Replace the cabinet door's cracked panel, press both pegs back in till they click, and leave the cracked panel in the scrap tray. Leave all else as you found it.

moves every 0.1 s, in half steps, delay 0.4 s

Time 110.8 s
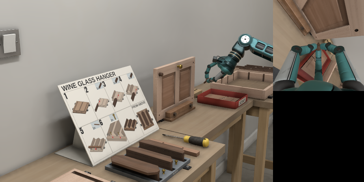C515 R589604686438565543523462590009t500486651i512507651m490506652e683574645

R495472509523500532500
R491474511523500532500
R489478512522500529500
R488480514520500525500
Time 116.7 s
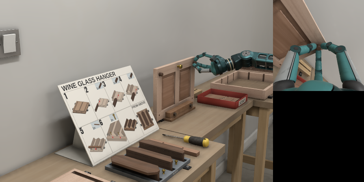C515 R574588699418499557549450571014t500484651i514508651m488507652e686574644

Rt500498501i502501501m496503501
Rt500497501i502501501
Rm497502501
hold
hold
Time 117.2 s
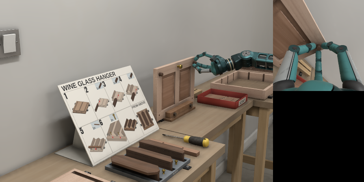C515 R574588699418499557549450571018t500482651i516509651m486508651e686574644

R508498493
R520498486t500496500i503502500m497502500
R536496474498500499500t500491500i508505500m492504500
R551492463497500498500t500486500i513507500m488507500
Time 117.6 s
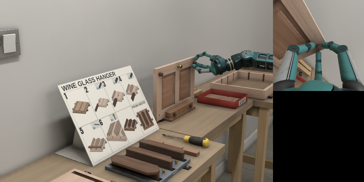C515 R574588699418499557549450571025t500479652i518510652m482510652e686574644

R566486453493500492500t500483500i515509500m485509500
R575480446491500488500t500486500i513508500m487508500
R571478449491502488500
R563482455493502489500
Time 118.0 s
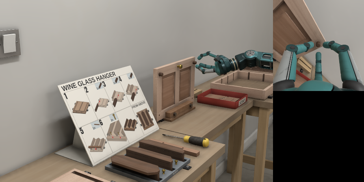C515 R580587695418501557549450571035t500473652i522513652m478513652e690573641

R548486465493500492500
R537488473495500493500
R524492482
R515496490499500497500
